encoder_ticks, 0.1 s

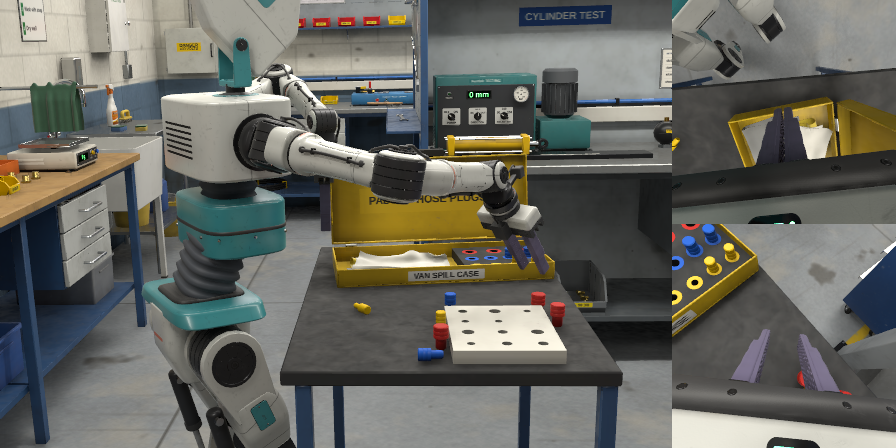R joints 69 76 -79 99 -107 48 17, 568 -411 90, 57 10 -82, 18 -98 0, 42. L joints 109 21 -106 123 101 -73 69, 310 45 125, 0 0 -100, 49 87 0, 3. Torso joints 370. Base. Camera -621 -1687 576, 47 85 -22, 87 -49 -3
2836,2910,1153,3176,836,2594,2245,42,3288,2288,847,3451,3193,1215,2828,3,370,0,0,2048

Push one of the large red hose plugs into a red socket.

2809,2972,1153,3177,890,2554,2170,42,3288,2288,846,3451,3193,1214,2829,6,370,0,0,2048
